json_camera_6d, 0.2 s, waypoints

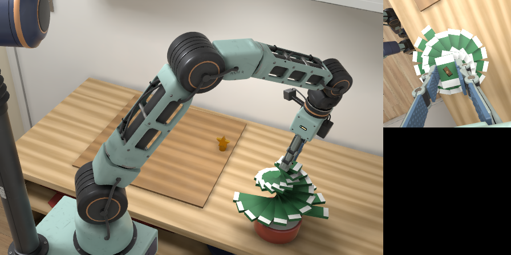R 260 84 1270, -20 70 69, 57 -49 66, 33. Base. Camera 1105, 4 -79 -61
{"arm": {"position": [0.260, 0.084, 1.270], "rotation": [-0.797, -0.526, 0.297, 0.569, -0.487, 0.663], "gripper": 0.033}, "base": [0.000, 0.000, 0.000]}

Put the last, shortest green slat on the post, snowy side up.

{"arm": {"position": [0.260, 0.089, 1.274], "rotation": [-0.797, -0.526, 0.298, 0.569, -0.487, 0.663], "gripper": 0.023}, "base": [0.000, 0.000, 0.000]}
